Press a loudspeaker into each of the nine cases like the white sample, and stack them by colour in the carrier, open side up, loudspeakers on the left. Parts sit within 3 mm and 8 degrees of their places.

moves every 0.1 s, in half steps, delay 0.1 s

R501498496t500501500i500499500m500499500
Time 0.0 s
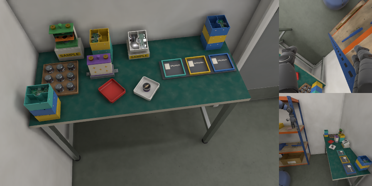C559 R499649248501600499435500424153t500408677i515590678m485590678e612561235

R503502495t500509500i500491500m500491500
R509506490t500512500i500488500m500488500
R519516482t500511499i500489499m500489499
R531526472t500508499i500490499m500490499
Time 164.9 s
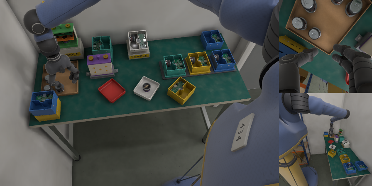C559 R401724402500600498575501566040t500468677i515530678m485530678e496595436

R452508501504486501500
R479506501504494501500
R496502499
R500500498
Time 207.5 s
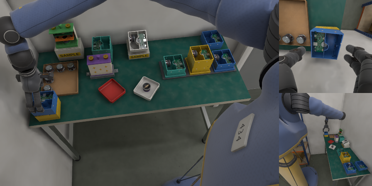C559 R384708372485599498514500401112t500432677i515566678m485566678e488602428

hold
R500510498500504500500
R500522498500506500500
R500540498500506500500
R500546498500504500500
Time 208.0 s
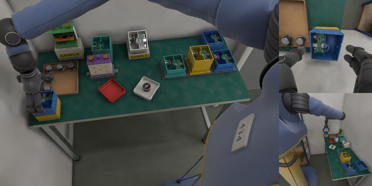C559 R384710372485599498512500401112t500432677i515566678m485566678e488604428

R503542497
R503526497
R502512499
hold
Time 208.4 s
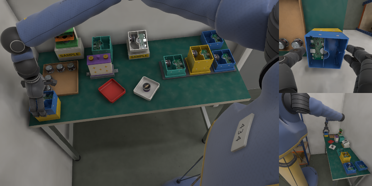C559 R384719372485599498510500400112t500432677i515566678m485566678e488608426

hold
hold
Rt500507500i500491500m500492500
Ri500488500m500488500
Ri500495500
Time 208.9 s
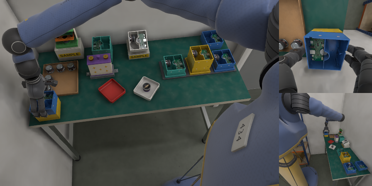C559 R384720372485599498510500400109t500434677i515565678m485565678e488608426

Rt500507500i500495500m500495500
Rt500499500i500498500m500499500
Rt500503500i500494500m500495500
Rt500508500i500491500m500491500
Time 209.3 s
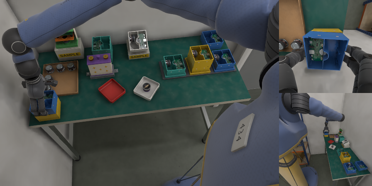C559 R384720372485599498510500400096t500439677i515557678m485557678e488608426

Rt500510500
R503492497t500514500i500489500m500489500
R505482497
R516472500m500489499
R536464502500496500500
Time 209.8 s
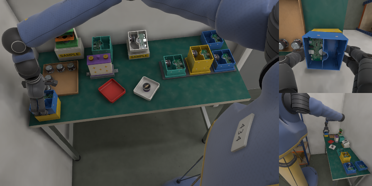C559 R384719372485599498510500400093t500439677i515554678m485554678e488608427

R564458507500492500500
R590458511500488500500
R610464514500486500500e579478558
R621472516500484498500t500512500i500491500m500491500e587480558
